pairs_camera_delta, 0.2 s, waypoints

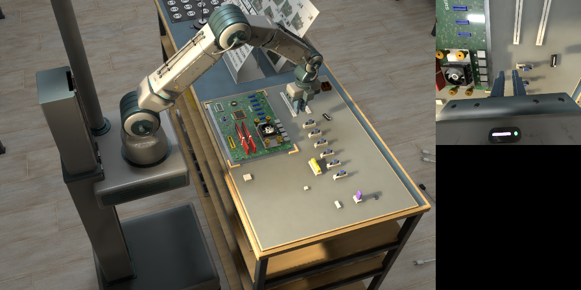R 291 -128 1643, 0 66 75, 91 -31 28, 15. Base. Camera 1257, -1 -66 -75

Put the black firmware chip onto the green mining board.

position x=+62 y=-17 z=+17 rotation rx=-0.4 ry=-1.1 rz=-2.0 | base forward=+0 left=+0 turn_left=+0.0
